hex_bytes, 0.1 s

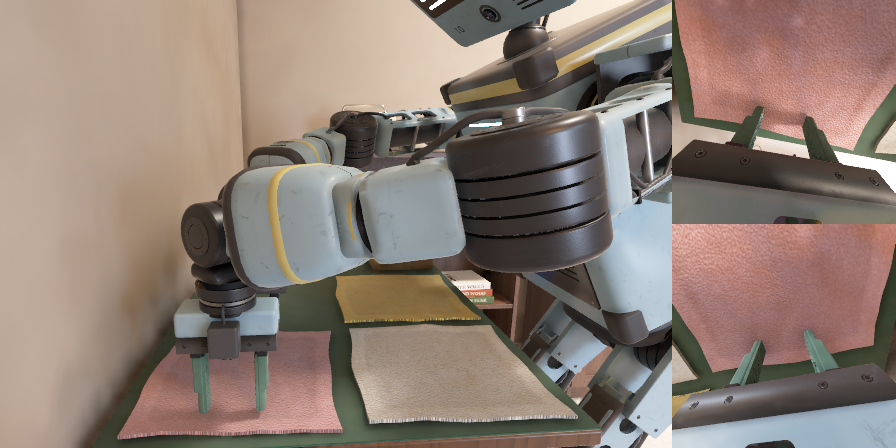R -134 312 634, -1 100 0, -100 -1 -8, 55. L -124 312 456, 0 100 0, 100 0 9, 55. Base. Camera 338, 0 21 98, 100 0 0

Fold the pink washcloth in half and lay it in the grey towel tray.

8008008148008008007F08017FF80F8008008007F0800800800
